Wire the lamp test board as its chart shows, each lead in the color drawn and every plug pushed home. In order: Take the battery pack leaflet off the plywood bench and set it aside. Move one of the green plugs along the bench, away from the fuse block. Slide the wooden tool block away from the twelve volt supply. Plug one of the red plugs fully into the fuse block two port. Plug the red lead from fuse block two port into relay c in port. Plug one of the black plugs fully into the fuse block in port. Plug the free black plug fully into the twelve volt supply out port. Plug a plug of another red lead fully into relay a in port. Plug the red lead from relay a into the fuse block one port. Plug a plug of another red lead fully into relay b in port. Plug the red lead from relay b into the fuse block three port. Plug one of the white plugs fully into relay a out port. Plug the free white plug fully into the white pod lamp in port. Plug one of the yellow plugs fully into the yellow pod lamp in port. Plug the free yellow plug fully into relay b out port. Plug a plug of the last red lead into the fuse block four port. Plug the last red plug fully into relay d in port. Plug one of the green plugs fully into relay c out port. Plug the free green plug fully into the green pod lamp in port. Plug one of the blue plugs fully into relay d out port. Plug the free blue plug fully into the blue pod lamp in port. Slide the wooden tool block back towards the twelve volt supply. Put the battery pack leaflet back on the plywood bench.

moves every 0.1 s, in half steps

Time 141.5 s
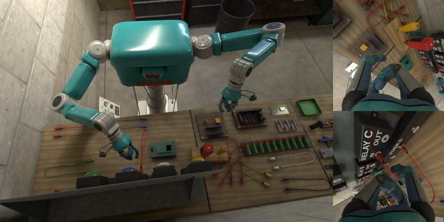C566 R463698282548570446513555583000t500522580i515500623m500493598r485500623e378688342 L572685333494589455522457412000t500478580i515500623m500507598r485500623e626645408

R433468577499480513500 L436458477489492500500
R432470579499480513500 L429472470487492499500
R432470579496482513500 L427478468486492497500e466480417
R432470579496482513500 L427480468484490499500
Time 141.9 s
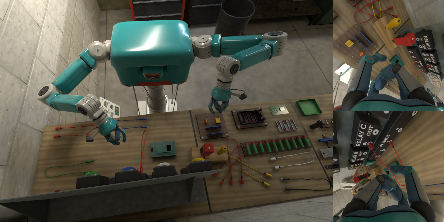C566 R448692299548573451497557582000t500522580i515500623m500493598r485500623e362683352 L558679326498585447526449418000t500478580i515500623m500508598r485500623e621642392

R433470577497482511500 L433484471486490500500
R434470576499482513500 L440486472487492499500
R441472569497482511500 L456488479490494499500
R450476560499484510500 L470492488493496499500
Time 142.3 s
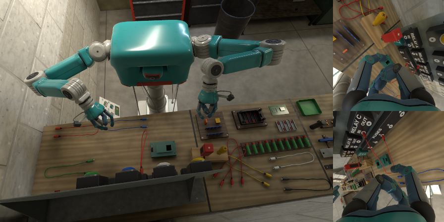C566 R435687315547576455481558579000t500522580i515500623m500492598r485500623e349675366 L546676320502579439531442425000t500478580i515500623m500508597r485500623e612639378

R464482546499490507500 L486496497497498500500
R475486529499494504500
R489492514500496503500 L500498500
hold
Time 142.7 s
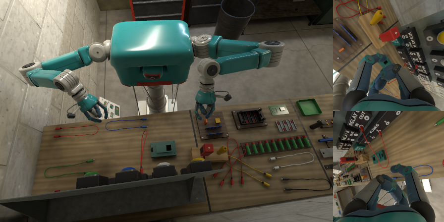C566 R429684322547577457474558577000t500522580i515500623m500493598r485500623e344672374 L544675320503579438531441426000t500478580i515500623m500507598r485500623e611639375

R500498500
hold
hold
B499500497
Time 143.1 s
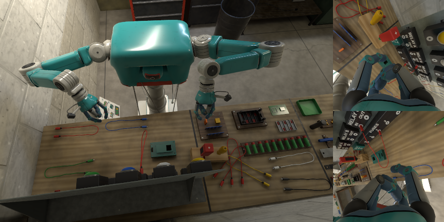C566 R429684322547578458474558577000t500522580i515500623m500493598r485500623e344672374 L544676319503579438531441426000t500478580i515500623m500508597r485500623e611639375

B498500492
B497500484
B496500476
R499496504 L499496504 B495499470
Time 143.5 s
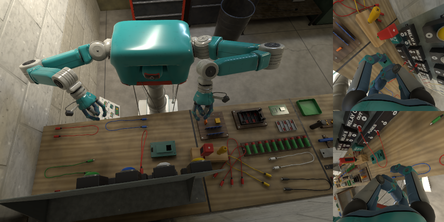C566 R426684324546578456476558578000t500522580i515500623m500493598r485500623e343672380 L541676319501579438529441425000t500478580i515500623m500507598r485500623e609639372

B493498465
B492497459
R499498501 L499498501 B491496452
L497498500 B490495445
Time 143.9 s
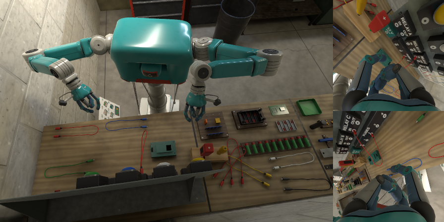C566 R417684335540578451485558580000t500522580i515500623m500493598r485500623e340672398 L530675317494579439521441422000t500478580i515500623m500508598r485500623e604639363

R499498501 B489494438
B488493430
B487492422
B487490416
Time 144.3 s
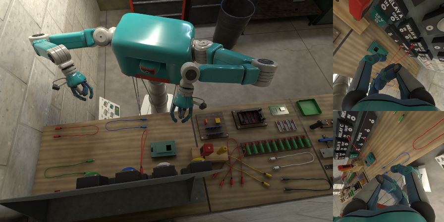C566 R405684351533577446497558581000t500522580i515500623m500492598r485500623e340671426 L515675316485579440509441420000t500478580i515500623m500508597r485500623e595639350

R499498501 L497498500 B487489409
B487488402
B487487397
B487485392
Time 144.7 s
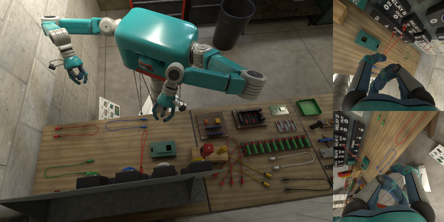C566 R395684371523578441512558581000t500522580i515500623m500493598r485500623e345671461 L497675317475579444495441420000t500478580i515500623m500507598r485500623e579639335

L499498499500502500500 B486484389
R500498500 B486482386
B486480386
B485479384
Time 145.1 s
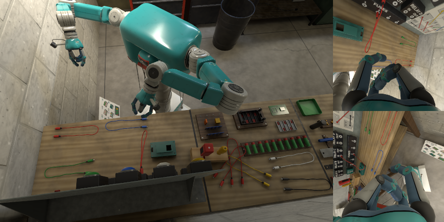C566 R386684403506577437532558575000t500522580i515500623m500493598r485500623e359671499 L470675324460579453473441424000t500478580i515500623m500508597r485500623e557639320

B484477382
R501498501 B484475384
B485473386
B485471387
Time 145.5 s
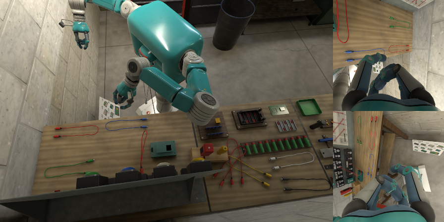C566 R385684430492577437548558566000t500522580i515500623m500493598r485500623e383671533 L449675335451579463457441432000t500478580i515500623m500507598r485500623e530639311

B485469388
B484467390
L501498501 B484465394
B485463398
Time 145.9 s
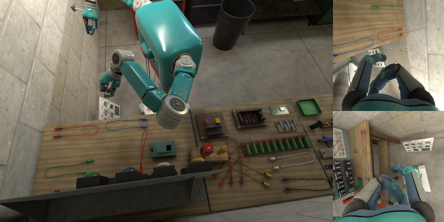C566 R390684458478577441562558552000t500522580i515500623m500493598r485500623e412671558 L430675350443579475442441444000t500478580i515500623m500508598r485500623e503639308

L500498500 B485461399
B486459405
B486457411
B486456416
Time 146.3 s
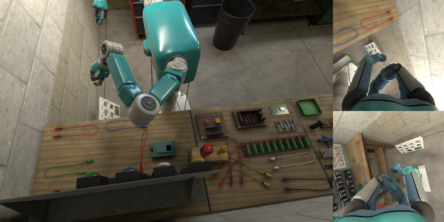C566 R399684481466577447572558538000t500522580i515500623m500492598r485500623e440671574 L415675367440579488432441457000t500478580i515500623m500508597r485500623e479639311

B487454422
B488452426
R499498501 L500498500 B489451435
L501498499500498500500 B490449445
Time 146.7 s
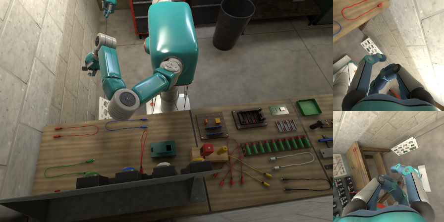C566 R409684498458577453577558526000t500522580i515500623m500493598r485500623e462671582 L407676383438579498426441469000t500478580i515500623m500507598r485500623e463639315

B491448446
R503496500 B493447449
B496446454
B499445459
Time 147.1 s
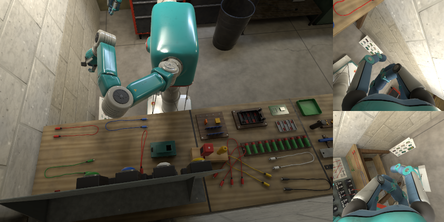C566 R415684503455577456579558521000t500522580i515500623m500493598r485500623e475671584 L406675388438579501424441473000t500478580i515500623m500508597r485500623e456639319

R500498500 L500498500 B501445473
L499498499 B499444489
B491444491
B479445482
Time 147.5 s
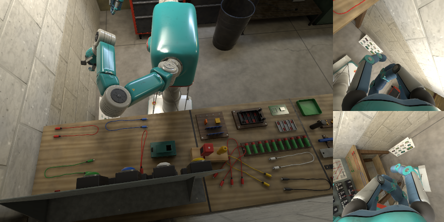C566 R417685505454578457579558520000t500522580i515500623m500493598r485500623e479672584 L406676391439579502423441475000t500478580i515500623m500507598r485500623e458639319

B469447477
B461448477
B453449477
B447450477
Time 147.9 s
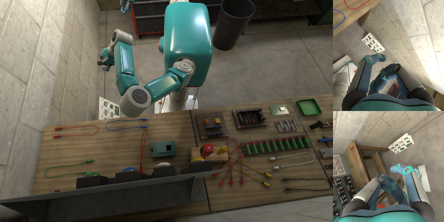C566 R437684504454578457579558520000t500522580i515500623m500493598r485500623e497671584 L426676390438579502423441475000t500478580i515500623m500508598r485500623e477639319

B442451477
B438452477
B435453477
R501498499 B434454477
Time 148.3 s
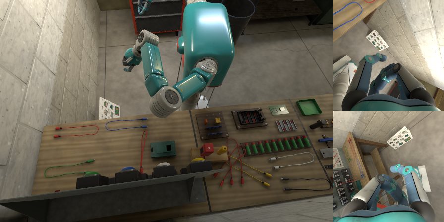C566 R462684504454578457579558520000t500522580i515500623m500492598r485500623e525671583 L450675389438579502423441475000t500478580i515500623m500508597r485500623e505639318

B437456477
B440457477
B446458477
B451458477
